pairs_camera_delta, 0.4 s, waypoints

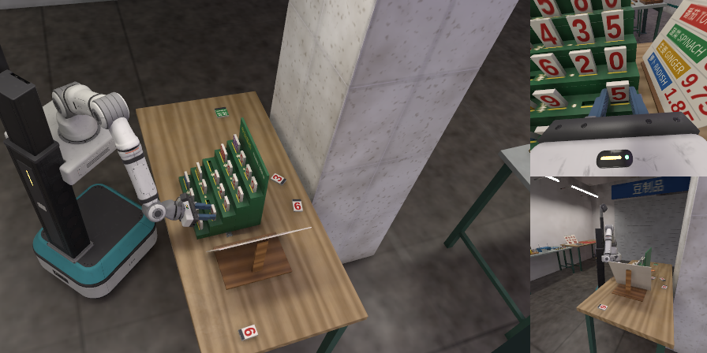R -205 133 1779, 82 7 57, 33 75 -57, 37. Base. Camera 1572, 11 -63 -77

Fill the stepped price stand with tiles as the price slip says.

position x=+0 y=+4 z=+5 rotation rx=+0.1 ry=-0.1 rz=+0.0 grip=-36 | base forward=+0 left=+0 turn_left=+0.0
